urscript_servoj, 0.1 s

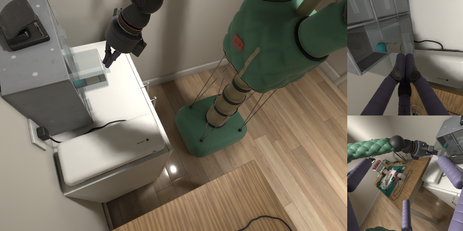R joints 46 -3 22 118 77 77 44, 443 -282 515, 67 74 -7, 71 -67 -23, 102. L joints -17 59 2 76 -47 26 159, 722 -44 278, 46 -11 -88, -86 -30 -41, 2. Torso joints 394. Camera 774 385 767, -30 -35 -89, -90 42 14
servoj([0.7973, -0.0545, 0.3897, 2.0577, 1.3423, 1.3398, 0.7605]) # right
rq_move(0) # right
servoj([-0.3037, 1.0274, 0.0405, 1.3321, -0.8236, 0.4572, 2.7667]) # left
rq_move(250) # left
set_torso([0.394])

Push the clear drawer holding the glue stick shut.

servoj([0.7975, -0.0542, 0.3896, 2.0575, 1.3417, 1.3407, 0.7605]) # right
servoj([-0.2774, 1.1840, -0.0438, 1.1159, -0.6471, 0.5365, 2.5452]) # left
rq_move(254) # left
